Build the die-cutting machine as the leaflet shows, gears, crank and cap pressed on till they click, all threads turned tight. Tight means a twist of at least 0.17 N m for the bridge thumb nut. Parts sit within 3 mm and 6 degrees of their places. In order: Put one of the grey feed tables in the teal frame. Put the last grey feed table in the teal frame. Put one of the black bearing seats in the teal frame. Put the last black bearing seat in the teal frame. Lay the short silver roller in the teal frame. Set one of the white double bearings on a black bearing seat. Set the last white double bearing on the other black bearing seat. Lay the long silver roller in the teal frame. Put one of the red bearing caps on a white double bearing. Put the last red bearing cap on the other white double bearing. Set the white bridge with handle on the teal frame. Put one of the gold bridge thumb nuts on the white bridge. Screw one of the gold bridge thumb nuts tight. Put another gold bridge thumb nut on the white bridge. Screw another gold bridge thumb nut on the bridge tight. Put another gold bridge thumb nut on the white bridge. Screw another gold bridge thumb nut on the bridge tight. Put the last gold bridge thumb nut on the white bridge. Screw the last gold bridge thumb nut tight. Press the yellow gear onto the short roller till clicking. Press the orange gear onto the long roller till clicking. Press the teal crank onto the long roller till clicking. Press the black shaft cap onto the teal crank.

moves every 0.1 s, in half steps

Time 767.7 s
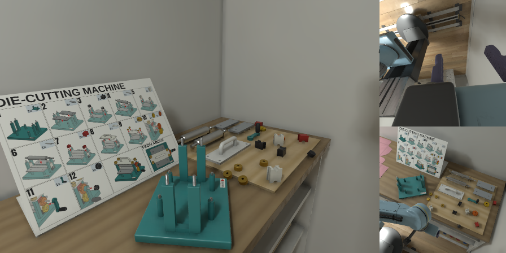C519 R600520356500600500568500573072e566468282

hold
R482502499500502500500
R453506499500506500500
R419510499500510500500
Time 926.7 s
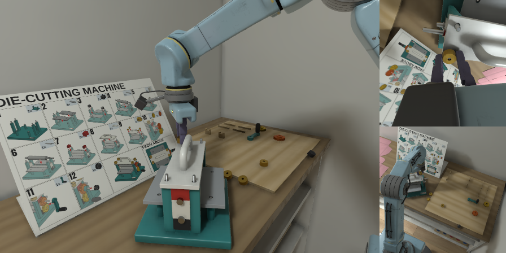C519 R492551377500600500517500401024e559474339

R506502503499532499506
R497500503500476500500
R493500501500434500500
R487500499500408500500e504506524
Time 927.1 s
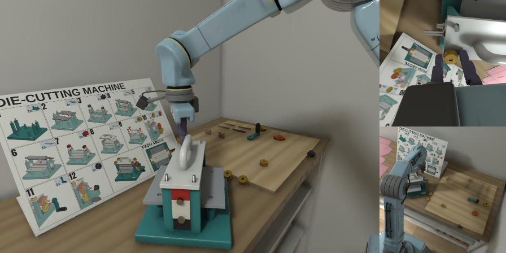C519 R492551378500600499525499403030e559474340

R487500496500396500500e507506527
R490500493500392500500
R491500489500390500500
R493500487500388500500
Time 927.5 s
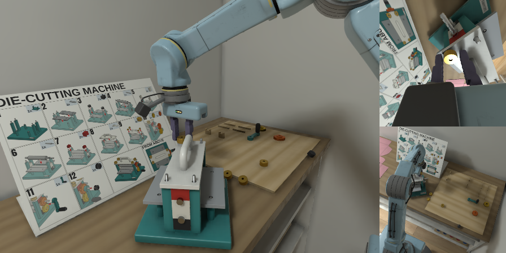C519 R490551376500600500588500452030e560475345

R496500487500388500500
R500500486499388501500
R503500486499390501500
R506500489500392500500
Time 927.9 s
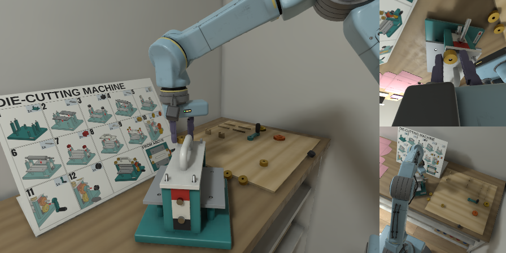C519 R489551373500600499594500534030e563475348

R506500489500392500500e516502521
R508500491500394500500e520502522
R513500493500394500500
R513500493500394500500
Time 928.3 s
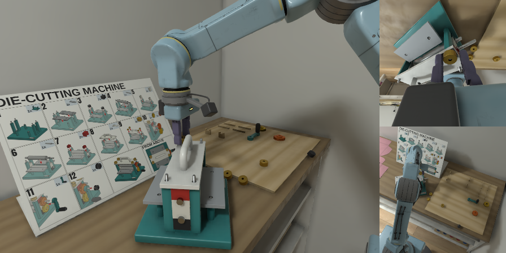C519 R491551371500600500539500592030e566475352

R511500497500394500500
R513500501500394500500
R513500504499398501500
R511500506499398501500e520506528
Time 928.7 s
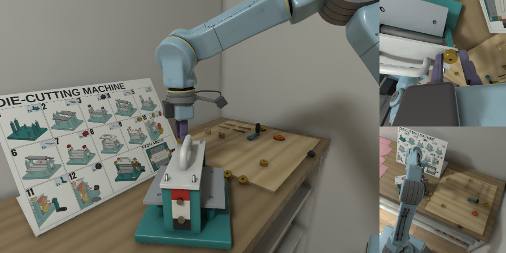C519 R494551371500600500469500595030e570476356

R510500507500398500500e519510530
R510500510500398500500
R507500510500400500500
R504500513499400501500
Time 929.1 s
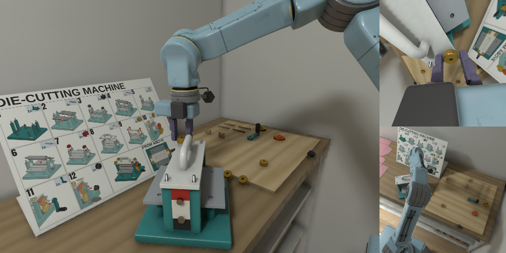C519 R496551373500600500407500537030e574478362

R502500513499400501500
R499500513500398500500e507522535
R496500510500404500500e507532547
R494500509500418500500e505528538
